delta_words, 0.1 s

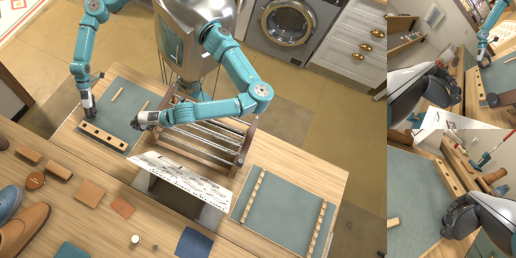R -431 1241 679, 1 100 0, 4 0 -100, 42, tips 15 18 124, 24 76 125, 6 76 125. L -142 987 474, -30 96 1, 95 30 -5, 22, tips 16 -28 124, 24 -66 125, 6 -65 125. Base. Camera 1271, 5 90 43, 100 -5 0

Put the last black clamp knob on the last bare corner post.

R down 2 tipaway 0 close 18t500509499i500491500m500492500 L right 0 close 15t501484496i498510498m500508498 B500500500
